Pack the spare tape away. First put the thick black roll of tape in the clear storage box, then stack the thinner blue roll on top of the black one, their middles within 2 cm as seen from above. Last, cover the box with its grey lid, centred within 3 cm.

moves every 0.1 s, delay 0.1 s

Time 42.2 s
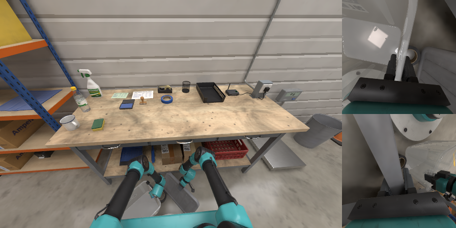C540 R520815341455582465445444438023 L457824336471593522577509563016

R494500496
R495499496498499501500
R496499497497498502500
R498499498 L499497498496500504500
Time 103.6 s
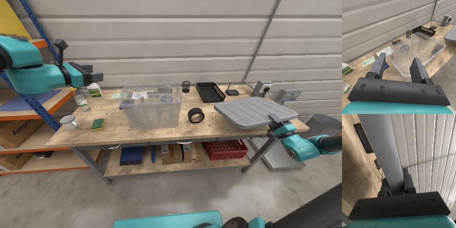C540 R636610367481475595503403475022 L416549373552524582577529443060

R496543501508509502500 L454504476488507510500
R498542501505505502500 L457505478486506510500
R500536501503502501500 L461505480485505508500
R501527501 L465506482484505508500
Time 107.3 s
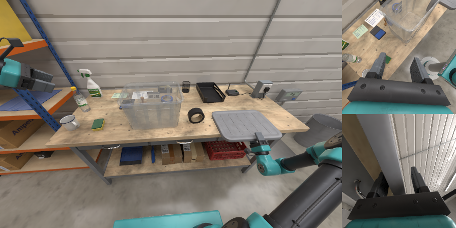C540 R635648368496461592502408461054 L382553356553566554558518421060

R501507483
R501510477
R501510474499499499500
R500507475495498498500
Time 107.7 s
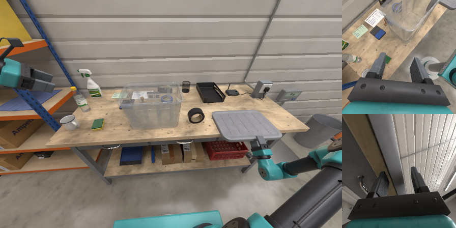C540 R635651362496462592502408462054 L382553356553566554558518421060

R497502479491497497500
R494498484487496496500
R493495489485495495503
R491493492484494493500
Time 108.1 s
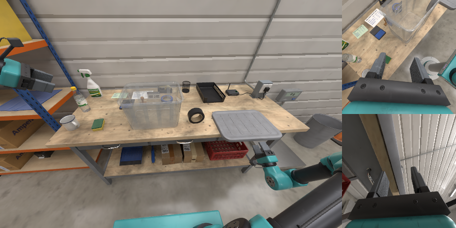C540 R634652352490474596499403474054 L382553356553566554558518421060

R489493492484494492500
R488492493485494491500
R487492494485494491500
R487492494486494490500
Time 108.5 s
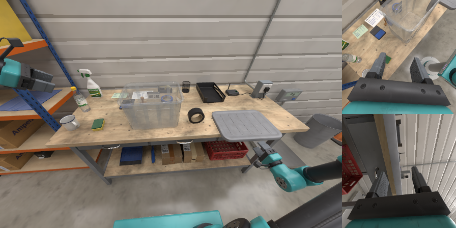C540 R630649348481499598489401497057 L382553356553566554558518421060

R486493494486494489500
R485493496487494488500
R484492497488493488503
R484493497488493488500
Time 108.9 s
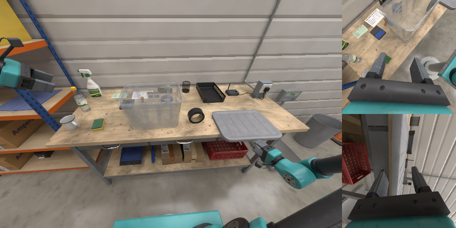C540 R623646346474523594472405515057 L382553356553566554558518421060

R483493498489494487500
R482492499490493486500
R482492499490493486500
R482492500491493486500
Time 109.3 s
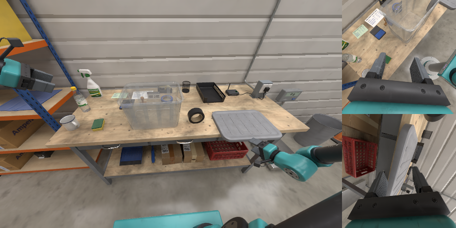C540 R616643345472544585452416527060 L382553356553566554558518421060

R481492501492493485500
R481493503493493485500
R480493503494493485503
R481493504495492484500
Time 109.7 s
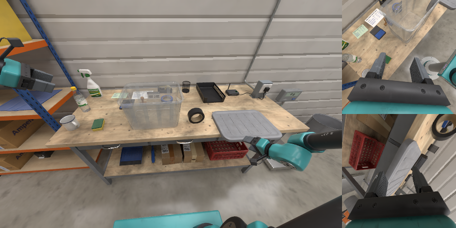C540 R608639346475560576432433530060 L382554356553566554558518421060

R480492505495492484500
R480492506496493484500
R479493506498493484500
R480494507499493484500
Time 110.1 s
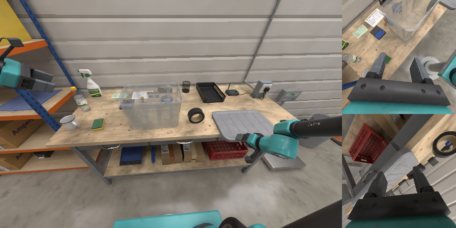C540 R598636348484571568413457525063 L382553356553566554558518421060

R480494508499492483500
R480494509500492483503
R480494510501493484500
R480495512502493484500
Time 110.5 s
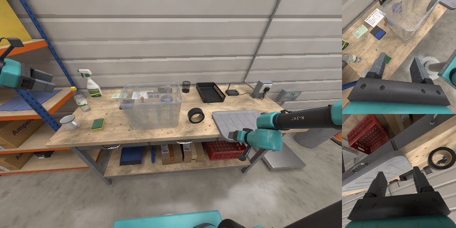C540 R590633352494574567404478515066 L382554356553566554558518421060

R480495513503493484500
R479495514504493484500
R479495515504494484500
R477496518505494483500
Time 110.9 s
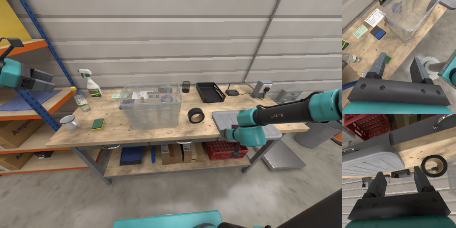C540 R581631357505572569400502505066 L382553356553566554558518421060

R476497521506493484500
R474498525507493485500
R472501530508494485500
R471505534507495487500
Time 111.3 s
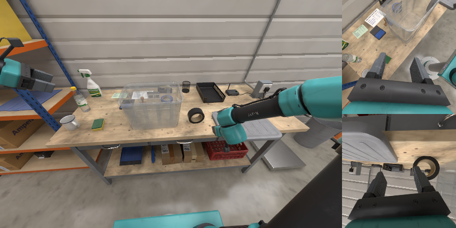C540 R570630367514564576404526496066 L382553356553566554558518421060

R472508537506496490500
R479508531504497494500
R487507522502499497500
R494504511
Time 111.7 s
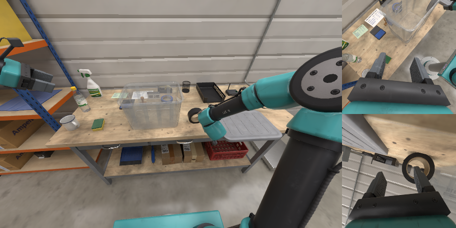C540 R559633382519554582409542493066 L382554356553566554558518421060

hold
hold
hold
R500505510500499500500
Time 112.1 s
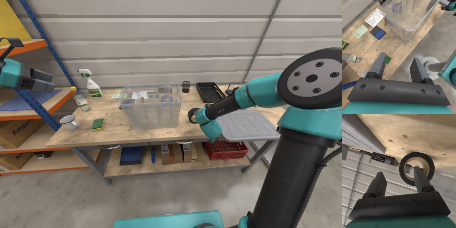C540 R558634385519554582410542493066 L382553356553566554558518421060

R499510521
R498512527
R497510528
R498507527
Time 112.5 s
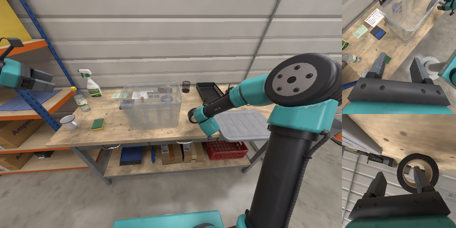C540 R557638394518554582410542493066 L382553356553566554558518421060

R498503522
R498500519
R498500516
R499500509
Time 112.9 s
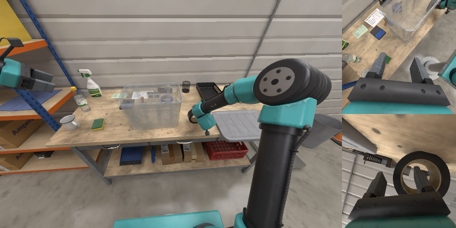C540 R556639404519554582410542493066 L382553356553566554558518421060

hold
R500500500
R500500500500499500460
R500500500500499500460
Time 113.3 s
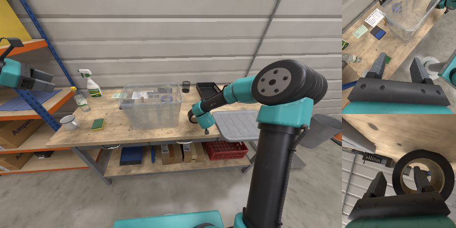C540 R556639405518554582410542492065 L382553356553566554558518421060

R500500500500500500460
R500500500500500500460
R500500500500500500460
R500500500500500500466
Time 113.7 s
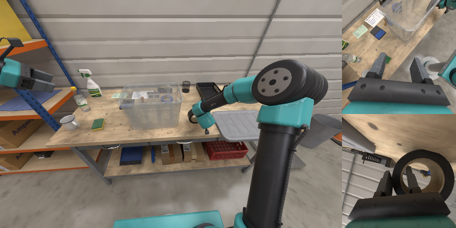C540 R556639405518554583410542492029 L382553356553566554558518421060

hold
hold
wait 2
R500491501
R501482501500500501500
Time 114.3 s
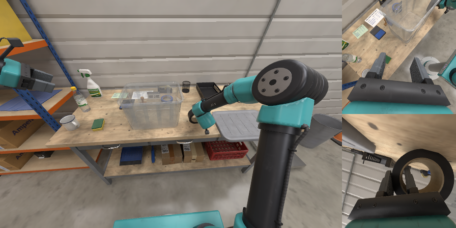C540 R556639405518553583410542492027 L382553356553566554558518421060

R501474503501501504500
R501470504502501508500
R501471504504501513500
R502475504504501516500
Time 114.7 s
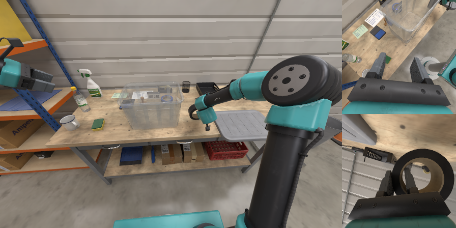C540 R556629406516554583407537493027 L382554356553566554558518421060

R500478505503501517500
R500477505503502517500
R499478505503501517500
R499478504502501517500
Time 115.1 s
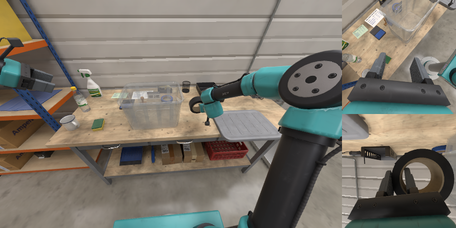C540 R557618408504552586401513497027 L382553356553566554558518421060

R498479504501501517500
R497479504501500517500
R497478504500499518500
R496479504499500518500
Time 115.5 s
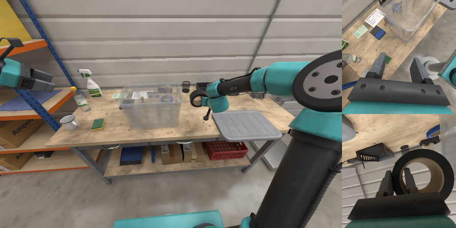C540 R556609410492549587401488498027 L382553356553566554558518421060

R495479504499500517500
R494480504499499517500
R495484503498499514500
R496487502498499511500
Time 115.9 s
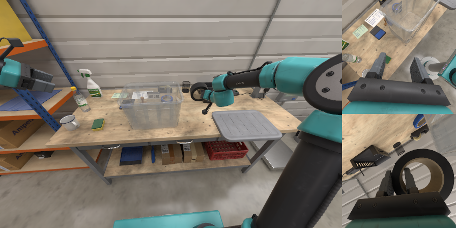C540 R554601412479547586408462498027 L382553356553566554558518421060

R496487502497499509500
R494486502497499510500
R492484502495499513500
R491481502494498516500
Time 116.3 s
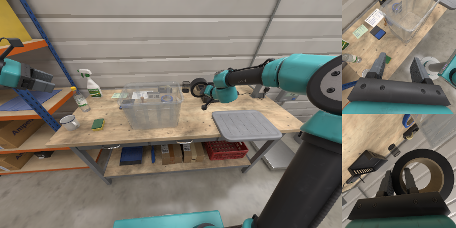C540 R552595412470546584415448498027 L382554356553566554558518421060

R489481502493498516500
R488483502492498515500
R487484502491498515500
R487485501491497514500
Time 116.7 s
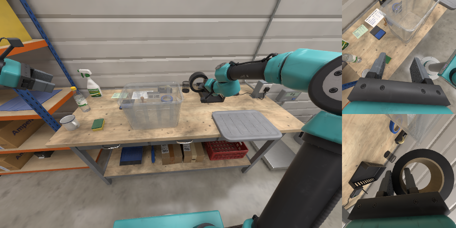C540 R547588413457546578429429503027 L382554356553566554558518421060

R485485501490497513500
R484486501489497513500
R483487500488497512500
R483488500488497511500
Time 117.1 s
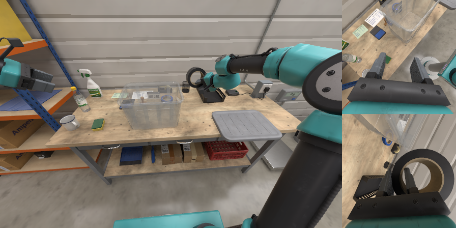C540 R541582414444547568445417512027 L382554356553566554558518421060

R482489500487497510500
R481490500486497509500
R479491500486498508500
R478492499485498508500
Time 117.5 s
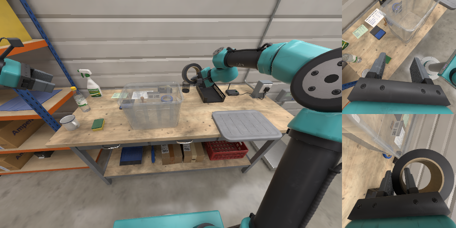C540 R532577414434551555457414528027 L382553356553566554558518421060

R478492499485497507500
R477493499484497505500
R475494499484498504500
R474495498484498503500
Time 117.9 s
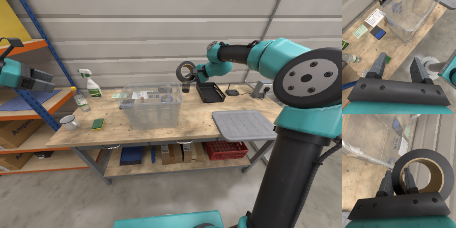C540 R523574413427555540464419547027 L382554356553566554558518421060

R474496498484498502500
R473496498484499501500
R473497499483499500500
R470498499483499499500
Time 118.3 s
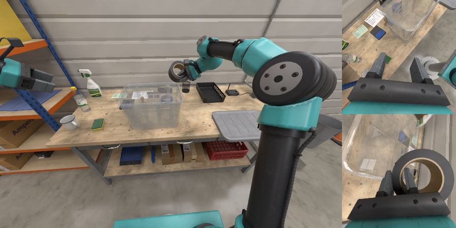C540 R511572413424561523465432565027 L382553356553566554558518421060

R469500499484499498500
R468500497484500497500
R467501498484500495500
R465501498485501494500
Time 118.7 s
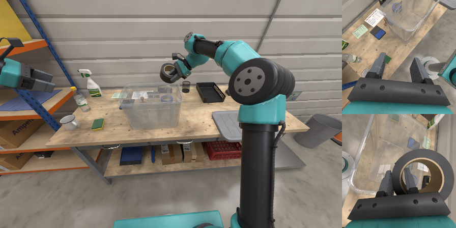C540 R496572412427568503463456582027 L382553356553566554558518421060

R464503498485502493500
R462503498485502493500
R459505499486503492500
R458505498488504491500
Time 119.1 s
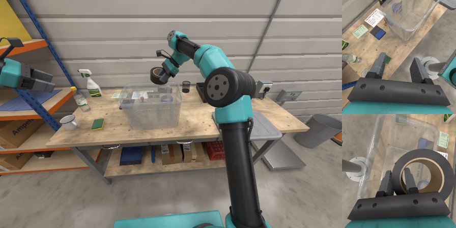C540 R482573411434574490461478589027 L382554356553566554558518421060

R459506498490504491500
R463506499492504493500
R472505500495504495500
R483502500497503497500
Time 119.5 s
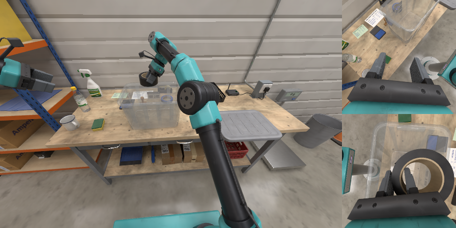C540 R464576411443580481466498594027 L382554356553566554558518421060

R492501500
hold
hold
hold
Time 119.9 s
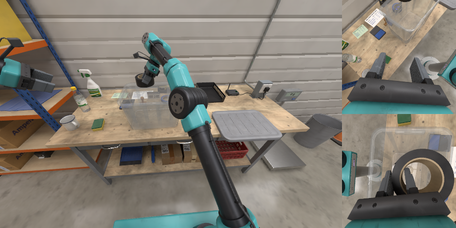C540 R459576411445581480468502595027 L382554356553566554558518421060

R500511500
R500526500
R500539500
R501548500
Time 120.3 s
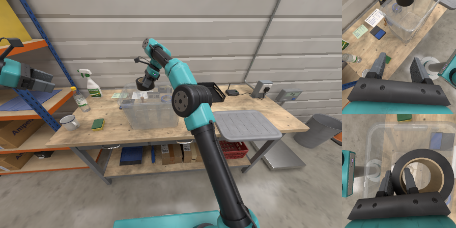C540 R459584411444581480468502595027 L382553356553566554558518421060

R501553500
R501553500
R500553500
R501554500
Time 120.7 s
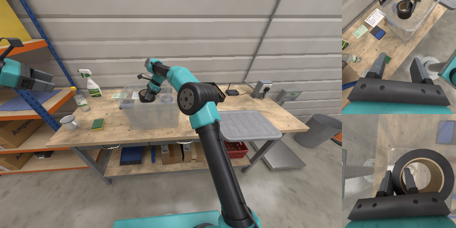C540 R459611411444581480468502595027 L382553356553566554558518421060

R501554499
R501552500
R501547500
R500540500
